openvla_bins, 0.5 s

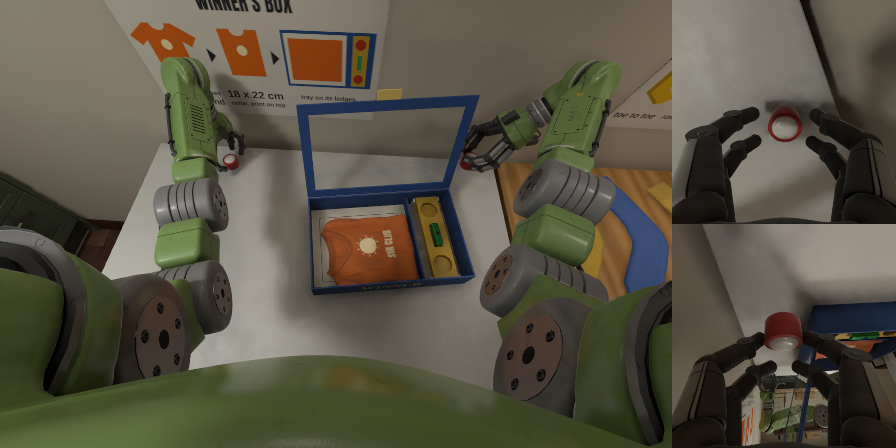R 343 -176 709, -63 41 66, 8 88 -47, 37, tips 18 -27 147, 18 26 147, -18 17 144, -18 -17 144. L -319 -198 809, 0 44 90, 53 -76 37, 55, tips 18 35 147, 18 -35 146, -18 -35 147, -18 35 146. Base. Camera 677, 0 -44 -90

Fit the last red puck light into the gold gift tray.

128 128 128 128 128 128 45 128 125 129 128 134 129 128 133 129 128 123 130 128 131 135 128 128 128 110 128 128 128 128 128 128 128 128 128 128 128 128 128 128 128
